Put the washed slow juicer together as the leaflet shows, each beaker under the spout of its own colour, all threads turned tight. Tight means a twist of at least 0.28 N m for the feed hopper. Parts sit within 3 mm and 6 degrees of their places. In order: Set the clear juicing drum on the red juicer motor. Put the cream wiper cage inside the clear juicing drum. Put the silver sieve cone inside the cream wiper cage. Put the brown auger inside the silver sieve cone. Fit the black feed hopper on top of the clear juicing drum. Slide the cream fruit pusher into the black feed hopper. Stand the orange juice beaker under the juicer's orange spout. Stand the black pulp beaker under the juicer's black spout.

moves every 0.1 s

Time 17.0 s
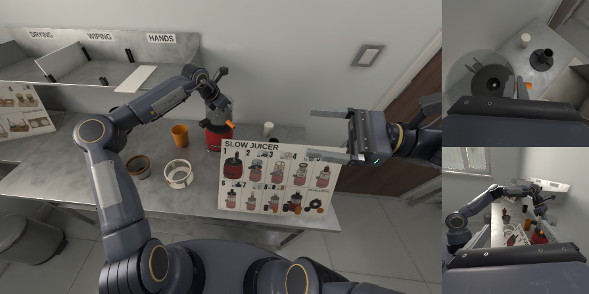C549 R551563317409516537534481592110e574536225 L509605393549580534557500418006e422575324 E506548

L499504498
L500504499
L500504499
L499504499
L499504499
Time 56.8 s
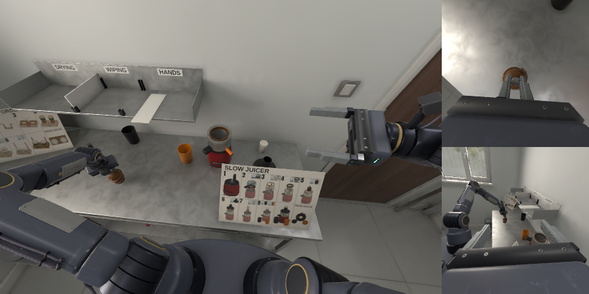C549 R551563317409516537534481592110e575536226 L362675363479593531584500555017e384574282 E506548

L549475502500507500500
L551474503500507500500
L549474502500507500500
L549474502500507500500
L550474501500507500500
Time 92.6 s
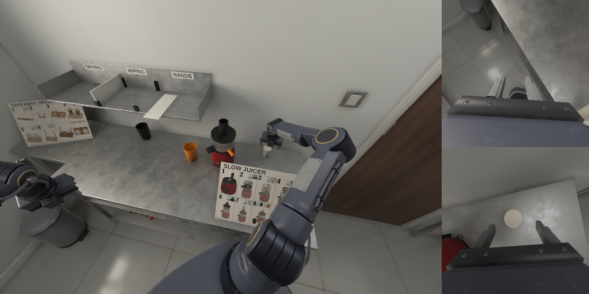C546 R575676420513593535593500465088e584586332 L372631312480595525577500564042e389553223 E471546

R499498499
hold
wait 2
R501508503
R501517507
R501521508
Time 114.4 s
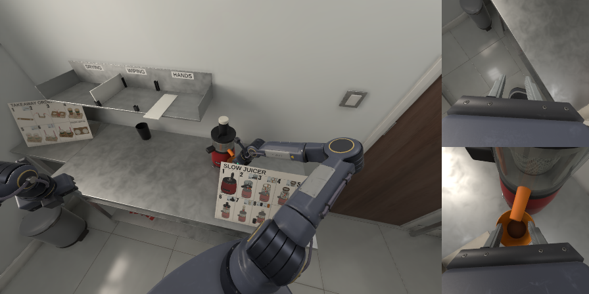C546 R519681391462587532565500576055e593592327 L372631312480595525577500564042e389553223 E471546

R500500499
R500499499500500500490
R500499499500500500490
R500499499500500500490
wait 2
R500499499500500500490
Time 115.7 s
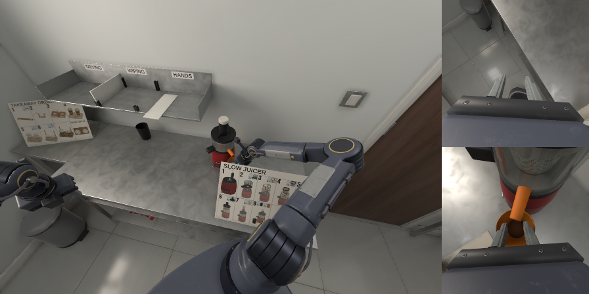C546 R519680391462587532565500576035e593592327 L372631312480595525577500564042e389553223 E471546

R510479492500501500540
R516474492500507499540e506479482
R522472495499512499540e502473481
R527469498499516499540e499467478
R530468499498518499540
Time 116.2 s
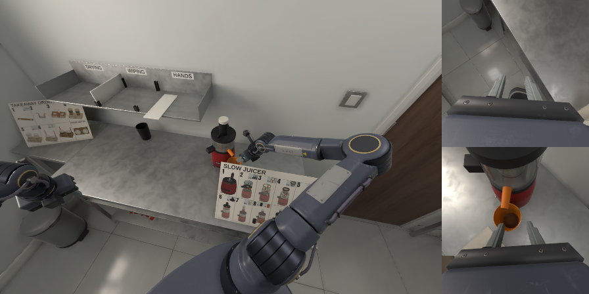C546 R531665389470588538579500562056e595579317 L372631312480595525577500564042e389553223 E471546

R532468499498518499540
R532470500498518499540
R534471502498519499533
R535472503498518499500
R536473504498518499500
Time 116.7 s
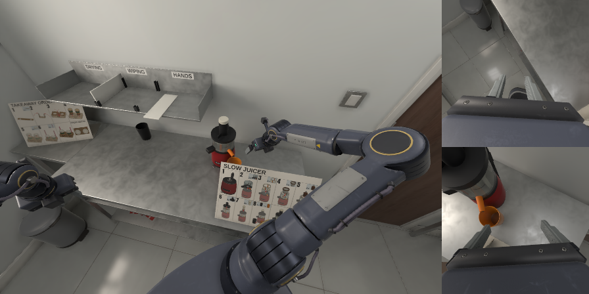C546 R549649390486590542595500531110e591563304 L372631313480595525577500564042e389553223 E471546

R537475505498519499500
R537475506498519499500
R537475506498518499500
R537476506498518499500
R538476506498518500500
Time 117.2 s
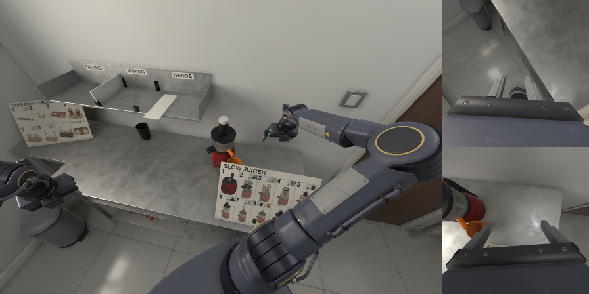C546 R570636393502591540600500496110e587556298 L372631313480595525577500564042e389553223 E471546

R537476505498518500500
R538476505498519500500
R537476505498518500500
R534478504498517500500
R527482503498514500500
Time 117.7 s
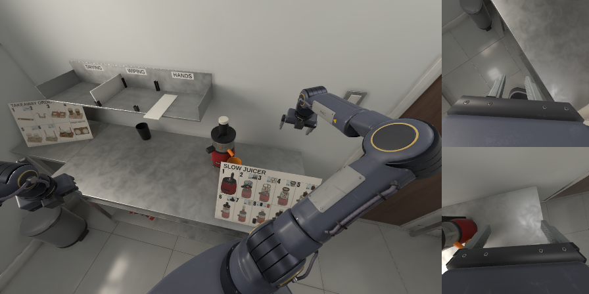C546 R589624396514593534593500463110e585555299 L372631313480595525577500564042e389553223 E471546

R520487502499510500500
R510493500500505500500
hold
hold
R500499499
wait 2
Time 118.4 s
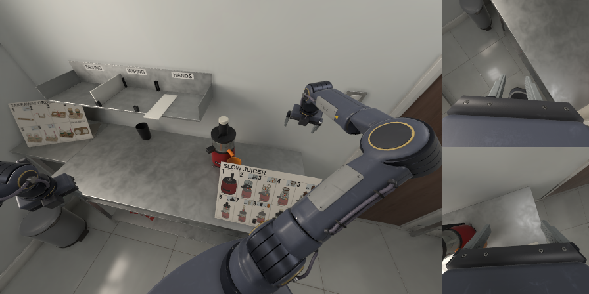C546 R593621397516593532590500457110e585555300 L372631313480595525577500564042e389553223 E471546

B501502497
B504507489
B509515477
B515523465
B519530454
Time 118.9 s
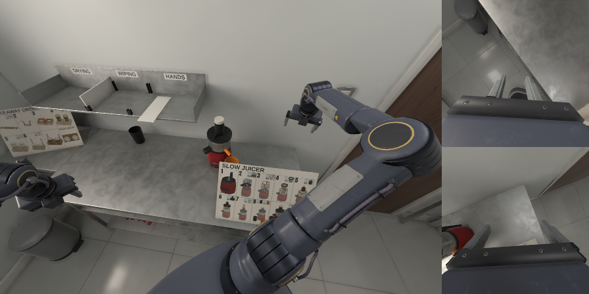C546 R592621397515593532590500457110e585555302 L371631313480595525577500564042e390553221 E471546

B523536445
B526540439
B529544431
B531547426
B533549423
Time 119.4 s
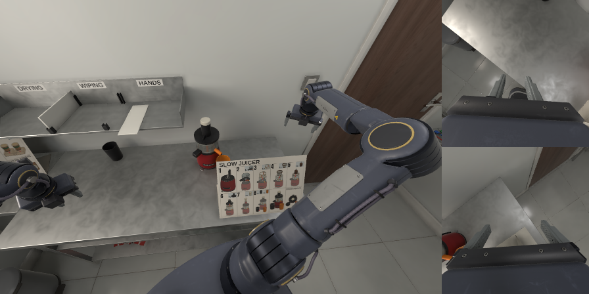C546 R593621397516593532590500457110e586555303 L372631313480595525577500564042e392553220 E471546

B532547425
B532547426
B529543432
B527541435
B523535445
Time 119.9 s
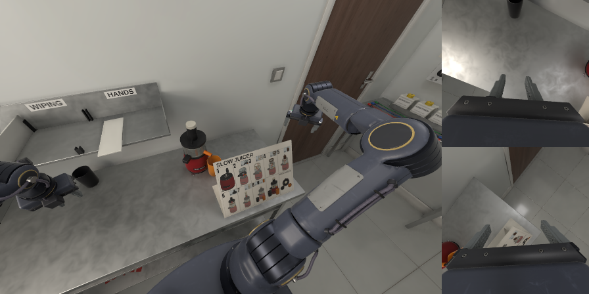C546 R593621397516593533590500457110e586555302 L372631313480595525577500564042e392553221 E471546

B519530454
B514523464
B510516476
B505508489
hold
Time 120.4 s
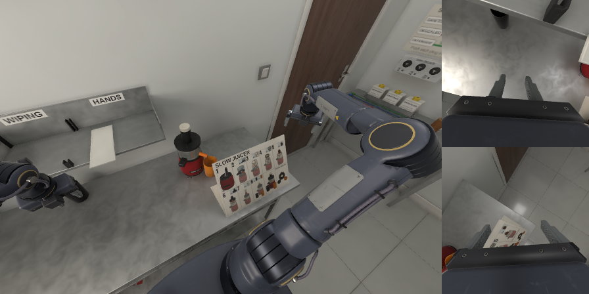C546 R593621397516593533590500457110e585555300 L372631312480595525577500564042e390553223 E471546

hold
hold
hold
hold
E512500
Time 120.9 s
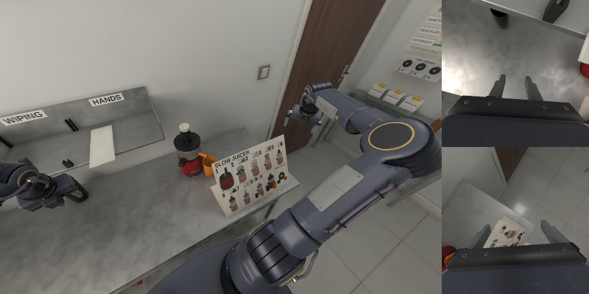C546 R593621397516593532590500457110e585555300 L372631313480595525577500564042e389553223 E472546

E539500
E570500
E592500
E594500
E573500
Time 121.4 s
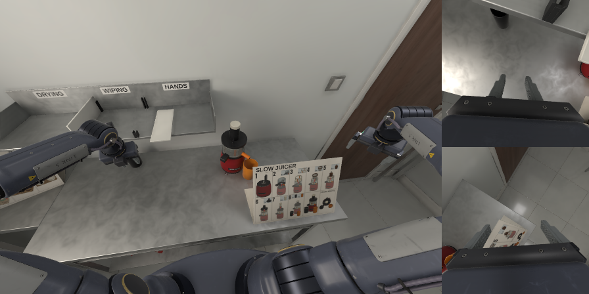C546 R651621348527593524566500425110e606555262 L414631356491595531596500529042e395553266 E494546

hold
hold
hold
hold
hold
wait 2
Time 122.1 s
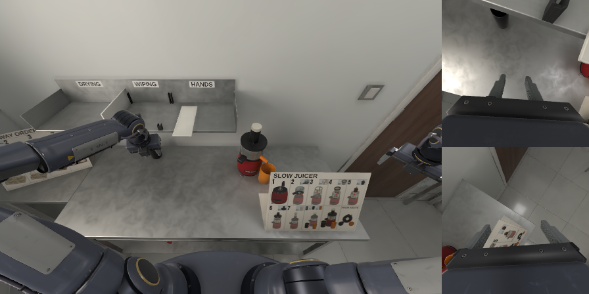C546 R662621332529593521559500419110e609555251 L427631364494595531598500519042e400553277 E500546

L495509503502500500540
L489521508504500501540
L482532514509500502540
L478538518513500503540
L477539520515499503540
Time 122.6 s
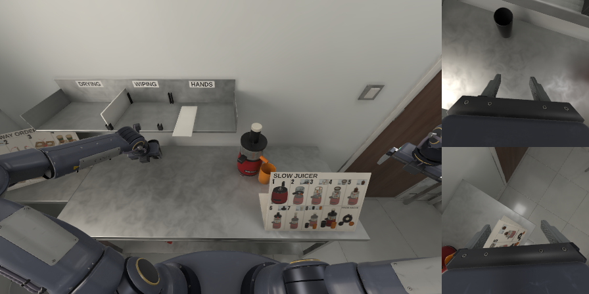C546 R662621332529593521559500419110e609555251 L419646371490589545598501520069e397557280 E500546

L477540522515499503540
L478539524515500503534e488524520
L478537526515500503500e482534520
L478535528516500503500e475545517
L477533531515500503500
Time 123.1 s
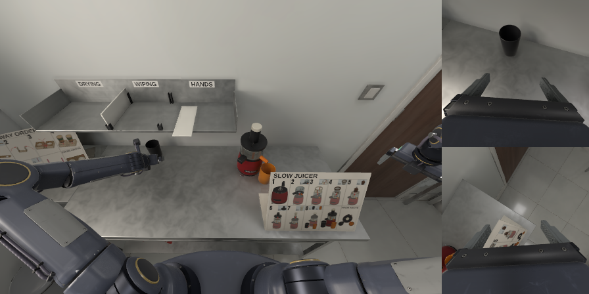C546 R662621332529593521559500419110e609555251 L407667386486573567598500520110e389573290 E500546

L477531534512500502500
L479529536508500501500
L481526537
L484521538
L489512532
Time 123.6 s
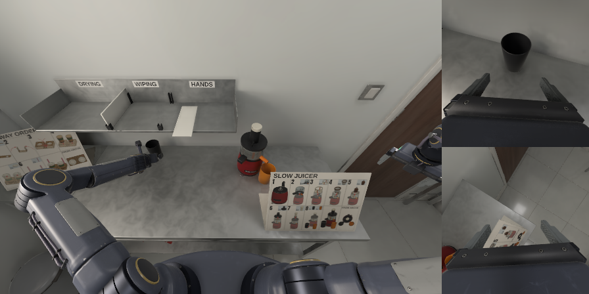C546 R662621332529593521559500419110e609555251 L398681406485566573598500520110e385595301 E500546

L492506525
L496501513
hold
hold
hold
L497500507499499500500
